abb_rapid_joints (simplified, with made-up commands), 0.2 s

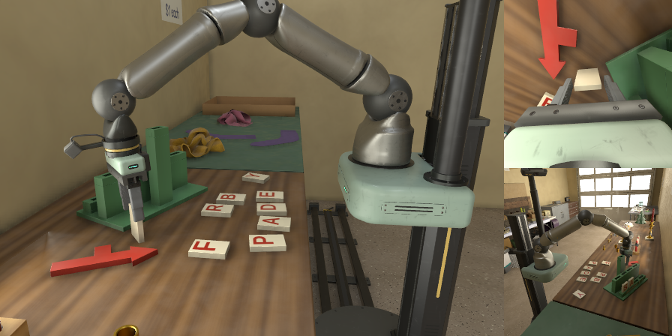R joints -15 55 23 72 -23 61 2, 593 297 67, -5 -4 -100, 65 -76 0, 60. Torso joints 457. Base. Camera 275 971 374, 10 -95 -30, -99 -11 0
MoveAbsJ [-15.2,55.0,23.5,72.5,-22.6,60.7,1.6], v10, fine, tool0;
g_MoveTo 59.7;
Set_torso [456.7];
Set_base [0.0,0.0,0.0];

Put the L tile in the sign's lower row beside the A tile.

MoveAbsJ [-18.8,62.0,22.2,58.4,-21.9,77.6,-0.4], v300, fine, tool0;
Set_base [0.0,0.1,0.0];
